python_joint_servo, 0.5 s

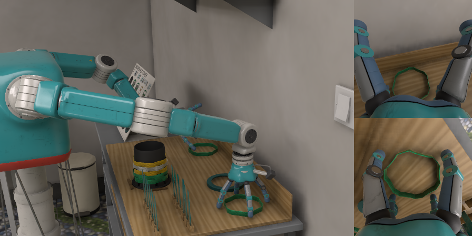R joints 70 51 -84 51 -82 70 24, 577 -412 850, 1 0 -100, -98 19 -1, 126, tips 0 -72 123, 72 0 123, 0 72 124, -72 0 123. L joints 77 33 -107 84 -30 -49 -92, 639 67 935, 90 -42 -15, -21 -69 70, 126, tips 0 94 109, 94 0 110, 0 -94 109, -94 0 110. Torso joints 474. Base. Camera -1 -1533 1492, 31 91 -29, 94 -34 -4
right.servo_j([1.229, 0.885, -1.472, 0.895, -1.439, 1.217, 0.420])
right.gripper.move(0.126)
right.move_thumb(0.000, -0.072, 0.123)
right.move_index(0.072, 0.000, 0.123)
right.move_middle(0.000, 0.072, 0.124)
right.move_ring(-0.072, 0.000, 0.123)
left.servo_j([1.340, 0.581, -1.859, 1.467, -0.532, -0.864, -1.607])
left.gripper.move(0.126)
left.move_thumb(0.000, 0.094, 0.109)
left.move_index(0.094, 0.000, 0.110)
left.move_middle(0.000, -0.094, 0.109)
left.move_ring(-0.094, 0.000, 0.110)
torso.move(0.474)
base.move(0.000, 0.000, 0.000)

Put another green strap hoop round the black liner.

right.servo_j([1.222, 0.877, -1.472, 0.882, -1.439, 1.211, 0.413])
right.gripper.move(0.115)
right.move_thumb(0.000, -0.061, 0.123)
right.move_index(0.062, 0.000, 0.123)
right.move_middle(0.000, 0.062, 0.124)
right.move_ring(-0.062, 0.000, 0.123)
left.move_index(0.093, 0.000, 0.110)
left.move_middle(0.000, -0.095, 0.109)
left.move_ring(-0.095, 0.000, 0.109)
